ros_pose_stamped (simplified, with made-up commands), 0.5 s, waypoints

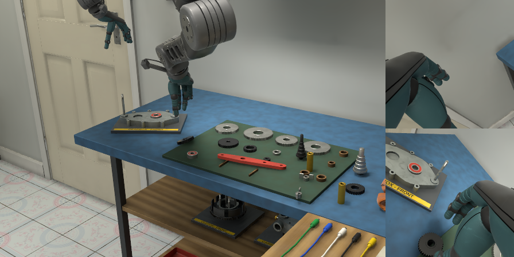R 174 -113 925, -6 -5 -100, 74 66 -7, 52, tips 15 14 124, 24 81 126, 6 80 126, -10 41 66. L 299 491 1012, 1 0 -100, -99 -17 -1, 96, tips 15 12 123, 21 -106 124, 4 -106 125, -13 -107 122. Base. Camera -648 -1366 1473, 53 76 -38, 81 -59 -5
right_pose: {position: {x: 0.1744, y: -0.1130, z: 0.9248}, orientation: {x: -0.408, y: -0.912, z: 0.032, w: 0.016}}
right_gripper: {position: 0.0519}
right_thumb: {thumb_x: 0.0149, thumb_y: 0.0136, thumb_z: 0.1241}
right_index: {index_x: 0.0240, index_y: 0.0807, index_z: 0.1257}
right_middle: {middle_x: 0.0063, middle_y: 0.0803, middle_z: 0.1256}
right_ring: {ring_x: -0.0100, ring_y: 0.0405, ring_z: 0.0658}
left_pose: {position: {x: 0.2991, y: 0.4905, z: 1.0120}, orientation: {x: -0.765, y: 0.644, z: -0.002, w: 0.003}}
left_gripper: {position: 0.0960}
left_thumb: {thumb_x: 0.0151, thumb_y: 0.0120, thumb_z: 0.1231}
left_index: {index_x: 0.0211, index_y: -0.1057, index_z: 0.1242}
left_middle: {middle_x: 0.0040, middle_y: -0.1062, middle_z: 0.1253}
left_ring: {ring_x: -0.0125, ring_y: -0.1069, ring_z: 0.1215}
base: {forward: 0.0000, left: 0.0000, turn_left: 0.000}

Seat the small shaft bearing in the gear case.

right_pose: {position: {x: 0.1517, y: -0.2338, z: 0.8746}, orientation: {x: -0.429, y: -0.903, z: 0.005, w: -0.003}}
right_gripper: {position: 0.0518}
right_thumb: {thumb_x: 0.0150, thumb_y: 0.0137, thumb_z: 0.1241}
right_index: {index_x: 0.0240, index_y: 0.0808, index_z: 0.1257}
right_middle: {middle_x: 0.0064, middle_y: 0.0809, middle_z: 0.1256}
right_ring: {ring_x: -0.0100, ring_y: 0.0405, ring_z: 0.0659}
left_pose: {position: {x: 0.2992, y: 0.4908, z: 1.0120}, orientation: {x: -0.765, y: 0.644, z: -0.001, w: 0.004}}
base: {forward: -0.0001, left: 0.0001, turn_left: 0.000}
